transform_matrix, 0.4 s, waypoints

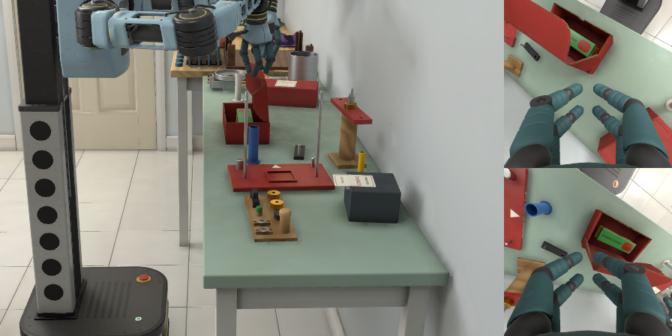R 483 -78 229, 7 17 -98, -44 89 13, 14, tips 18 -15 131, 19 15 131, -19 15 131, -19 -14 131. L 534 219 208, -6 -38 -92, -52 80 -30, 14, tips 19 15 131, 19 -15 131, -19 -14 131, -19 14 131. Base. Camera 307 -1964 644, 8 93 -35, 100 -8 2
right matrix: -0.897 -0.437 0.069 0.483 -0.421 0.890 0.173 -0.078 -0.137 0.126 -0.982 0.229; gripper: 0.014; thumb: 0.018 -0.015 0.131; index: 0.019 0.015 0.131; middle: -0.019 0.015 0.131; ring: -0.019 -0.014 0.131
left matrix: -0.851 -0.521 -0.059 0.534 -0.464 0.801 -0.379 0.219 0.245 -0.295 -0.924 0.208; gripper: 0.014; thumb: 0.019 0.015 0.131; index: 0.019 -0.015 0.131; middle: -0.019 -0.014 0.131; ring: -0.019 0.014 0.131
base: 0.000 0.000 0.000

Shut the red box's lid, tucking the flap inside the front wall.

right matrix: -0.937 0.345 -0.051 0.523 0.309 0.890 0.335 -0.109 0.161 0.298 -0.941 0.212; ring: -0.019 -0.015 0.130
left matrix: -0.851 -0.521 -0.060 0.534 -0.464 0.801 -0.378 0.219 0.245 -0.294 -0.924 0.207; middle: -0.019 -0.015 0.131; ring: -0.019 0.015 0.131
